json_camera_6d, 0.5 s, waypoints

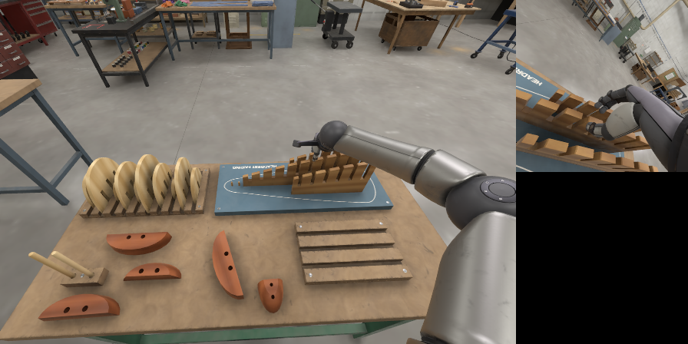R 193 -61 710, -2 60 80, 24 -77 59, 27, tips 12 20 104, 20 59 106, 6 59 105, -8 34 55. Base. Camera 650, 0 -69 -72
{"arm": {"position": [0.193, -0.061, 0.710], "rotation": [-0.971, -0.203, 0.126, 0.238, -0.771, 0.591], "gripper": 0.027, "thumb": [0.012, 0.020, 0.104], "index": [0.020, 0.059, 0.106], "middle": [0.006, 0.059, 0.105], "ring": [-0.008, 0.034, 0.055]}, "base": [0.000, 0.000, 0.000]}

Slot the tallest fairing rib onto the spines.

{"arm": {"position": [0.155, -0.058, 0.691], "rotation": [-0.659, -0.639, 0.398, 0.751, -0.588, 0.299], "gripper": 0.027, "thumb": [0.013, 0.019, 0.104], "index": [0.020, 0.059, 0.106], "middle": [0.006, 0.059, 0.105], "ring": [-0.008, 0.034, 0.054]}, "base": [0.000, 0.000, 0.000]}
